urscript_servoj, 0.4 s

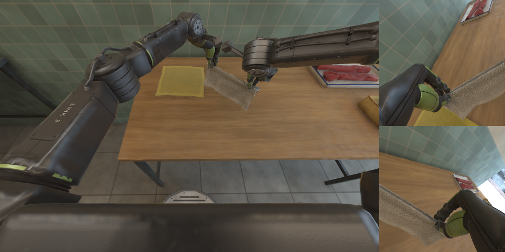R joints 117 38 -125 111 61 -85 119, 532 -243 172, 14 -10 -99, 70 -69 17, 1, tips 12 34 125, 24 48 125, 6 51 126, -10 43 56, -22 42 51. L joints 87 -5 -80 35 88 -48 -7, 674 -105 168, 7 -13 -99, -70 70 -15, 0, tips 19 -33 125, 25 -49 125, 6 -49 125, -10 -43 56, -22 -42 51. Torso joints 406. Base. Head 0 57. Camera 94 5 542, 54 0 -84, 0 -100 0
servoj([2.0490, 0.6632, -2.1755, 1.9304, 1.0574, -1.4890, 2.0835]) # right
rq_move(253) # right
set_thumb([0.012, 0.034, 0.125]) # right
set_index([0.024, 0.048, 0.125]) # right
set_middle([0.006, 0.051, 0.126]) # right
set_ring([-0.010, 0.043, 0.056]) # right
set_little([-0.022, 0.042, 0.051]) # right
servoj([1.5225, -0.0919, -1.4006, 0.6044, 1.5298, -0.8443, -0.1297]) # left
rq_move(254) # left
set_thumb([0.019, -0.033, 0.125]) # left
set_index([0.025, -0.049, 0.125]) # left
set_middle([0.006, -0.049, 0.125]) # left
set_ring([-0.010, -0.043, 0.056]) # left
set_little([-0.022, -0.042, 0.051]) # left
set_torso([0.406])
set_base([0.000, 0.000, 0.0000])
set_head([-0.0012, 0.9987])

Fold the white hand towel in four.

servoj([2.0497, 0.6668, -2.1765, 1.9333, 1.0571, -1.4878, 2.0804]) # right
rq_move(255) # right
set_thumb([0.017, 0.056, 0.117]) # right
set_index([0.020, 0.038, 0.121]) # right
set_middle([0.005, 0.042, 0.121]) # right
set_ring([-0.011, 0.042, 0.056]) # right
servoj([1.5232, -0.0916, -1.4016, 0.6033, 1.5282, -0.8458, -0.1296]) # left
rq_move(255) # left
set_thumb([0.017, -0.054, 0.118]) # left
set_index([0.021, -0.039, 0.122]) # left
set_middle([0.005, -0.041, 0.121]) # left
set_little([-0.021, -0.041, 0.052]) # left
set_base([0.000, -0.078, -0.0001])
set_head([-0.0023, 0.9986])
